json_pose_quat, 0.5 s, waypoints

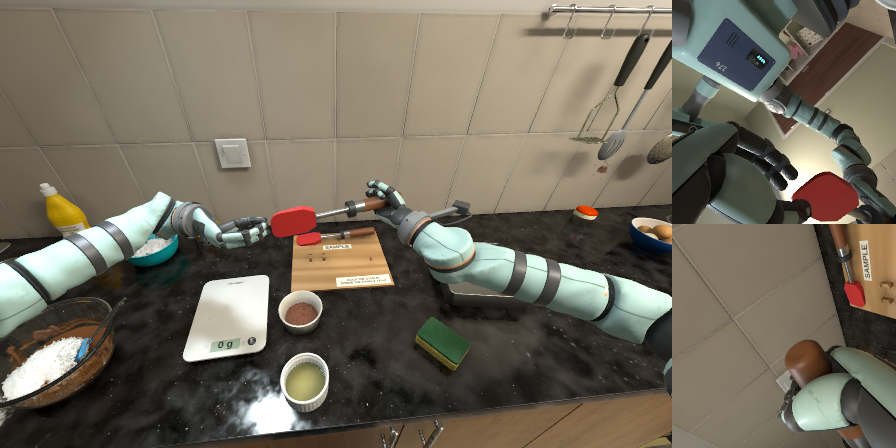R 571 -127 332, 56 43 71, 64 32 -70, 0, tips 10 53 91, 18 34 60, 4 31 58. L 497 85 285, 22 -98 5, 97 21 -12, 19, tips 12 -24 104, 18 -55 105, 3 -55 105. Base. Head -6 33. Camera 107 -8 565, 80 -8 -59, -10 -100 1
{"right": {"position": [0.571, -0.127, 0.332], "rotation": [0.800, -0.352, 0.145, -0.465], "gripper": 0.000, "thumb": [0.010, 0.053, 0.091], "index": [0.018, 0.034, 0.060], "middle": [0.004, 0.031, 0.058]}, "left": {"position": [0.497, 0.085, 0.285], "rotation": [0.536, 0.400, 0.563, -0.485], "gripper": 0.019, "thumb": [0.012, -0.024, 0.104], "index": [0.018, -0.055, 0.105], "middle": [0.003, -0.055, 0.105]}, "base": [0.000, 0.000, 0.000], "head": [-0.098, 0.580]}

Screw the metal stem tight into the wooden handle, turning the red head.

{"right": {"position": [0.572, -0.128, 0.333], "rotation": [0.800, -0.351, 0.147, -0.464], "thumb": [0.013, 0.075, 0.071], "index": [0.017, 0.033, 0.055], "middle": [0.004, 0.032, 0.056]}, "left": {"position": [0.497, 0.083, 0.285], "rotation": [0.229, 0.073, 0.686, -0.687], "thumb": [0.013, -0.023, 0.104]}, "head": [-0.097, 0.580]}
